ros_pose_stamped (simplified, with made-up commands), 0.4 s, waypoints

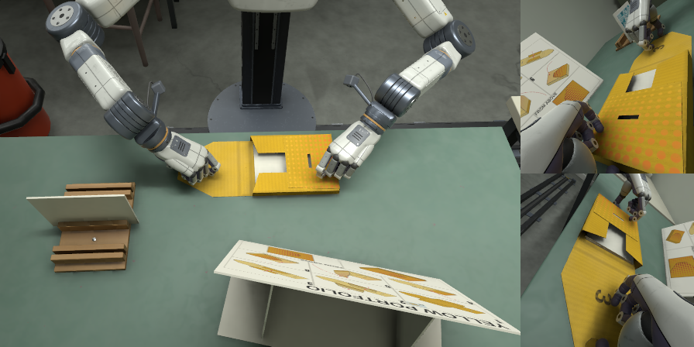R 572 -210 2, 0 -2 -100, 25 97 -2, 29, tips 16 16 107, 16 78 108, 6 44 75, -10 41 66, -21 40 59. L 588 105 14, 17 -21 -96, -62 73 -27, 30, tips 16 -16 107, 16 -78 108, 6 -44 74, -10 -40 66, -22 -39 60. Camera 1067 -108 832, -50 5 -86, 5 100 3
right_pose: {position: {x: 0.5725, y: -0.2102, z: 0.0016}, orientation: {x: -0.127, y: -0.992, z: 0.011, w: 0.000}}
right_gripper: {position: 0.0293}
right_thumb: {thumb_x: 0.0157, thumb_y: 0.0165, thumb_z: 0.1067}
right_index: {index_x: 0.0159, index_y: 0.0779, index_z: 0.1077}
right_middle: {middle_x: 0.0058, middle_y: 0.0437, middle_z: 0.0746}
right_ring: {ring_x: -0.0099, ring_y: 0.0406, ring_z: 0.0656}
right_little: {little_x: -0.0214, little_y: 0.0395, little_z: 0.0593}
left_pose: {position: {x: 0.5883, y: 0.1047, z: 0.0144}, orientation: {x: -0.341, y: 0.930, z: -0.129, w: 0.047}}
left_gripper: {position: 0.0299}
left_thumb: {thumb_x: 0.0158, thumb_y: -0.0159, thumb_z: 0.1069}
left_index: {index_x: 0.0159, index_y: -0.0779, index_z: 0.1075}
left_middle: {middle_x: 0.0062, middle_y: -0.0436, middle_z: 0.0743}
left_ring: {ring_x: -0.0098, ring_y: -0.0401, ring_z: 0.0660}
left_little: {little_x: -0.0217, little_y: -0.0392, little_z: 0.0597}

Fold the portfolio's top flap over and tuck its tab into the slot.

right_pose: {position: {x: 0.5734, y: -0.2283, z: -0.0016}, orientation: {x: -0.127, y: -0.992, z: -0.026, w: -0.006}}
right_gripper: {position: 0.0299}
right_thumb: {thumb_x: 0.0154, thumb_y: 0.0160, thumb_z: 0.1065}
right_index: {index_x: 0.0155, index_y: 0.0779, index_z: 0.1076}
right_middle: {middle_x: 0.0058, middle_y: 0.0439, middle_z: 0.0740}
right_ring: {ring_x: -0.0099, ring_y: 0.0407, ring_z: 0.0656}
right_little: {little_x: -0.0212, little_y: 0.0395, little_z: 0.0592}
left_pose: {position: {x: 0.5884, y: 0.1040, z: 0.0128}, orientation: {x: -0.341, y: 0.931, z: -0.127, w: 0.046}}
left_gripper: {position: 0.0306}
left_thumb: {thumb_x: 0.0160, thumb_y: -0.0160, thumb_z: 0.1069}
left_index: {index_x: 0.0159, index_y: -0.0784, index_z: 0.1083}
left_middle: {middle_x: 0.0060, middle_y: -0.0435, middle_z: 0.0739}
left_ring: {ring_x: -0.0098, ring_y: -0.0402, ring_z: 0.0659}
left_little: {little_x: -0.0214, little_y: -0.0392, little_z: 0.0598}
